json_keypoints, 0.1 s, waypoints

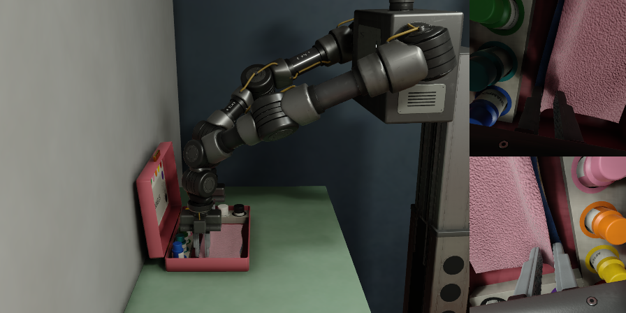R 592 -99 33, 0 1 -100, 100 -7 0, 15. L 607 110 34, 1 0 -100, -100 7 -1, 16. Camera 546 1438 723, -3 -95 -30, -100 4 -2
{"right": {"points": [592.5, -100.1, 153.3, 574.4, -97.8, 33.4, 609.8, -100.4, 33.3]}, "left": {"points": [606.1, 109.8, 154.3, 588.8, 110.8, 34.2, 625.0, 108.3, 34.4]}}

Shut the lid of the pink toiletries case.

{"right": {"points": [598.2, -100.1, 172.0, 580.3, -97.9, 52.1, 615.7, -100.5, 52.0]}, "left": {"points": [612.8, 109.2, 172.2, 594.5, 110.2, 52.2, 630.7, 107.8, 52.2]}}
